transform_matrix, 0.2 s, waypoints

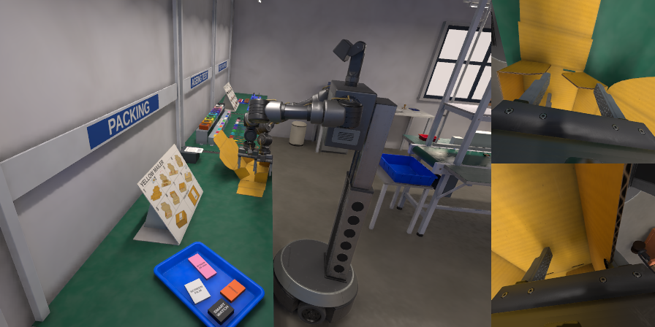R 431 -46 21, -10 35 -93, -99 -3 10, 80. L 518 56 93, 3 0 -100, 100 4 3, 79. Base. Camera 254 1450 774, 17 -89 -42, -97 -23 8
right matrix: -0.001 -0.995 -0.101 0.431 -0.937 -0.034 0.347 -0.046 -0.348 0.095 -0.933 0.021; gripper: 0.080
left matrix: -0.042 0.999 0.028 0.518 0.999 0.042 -0.002 0.056 -0.003 0.028 -1.000 0.093; gripper: 0.079
base: 0.000 0.000 0.000

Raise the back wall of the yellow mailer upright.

right matrix: -0.019 -0.988 -0.156 0.428 -0.941 -0.034 0.335 -0.047 -0.337 0.153 -0.929 0.006
left matrix: -0.040 0.999 0.000 0.496 0.999 0.040 0.000 0.055 0.000 0.000 -1.000 0.087; gripper: 0.076
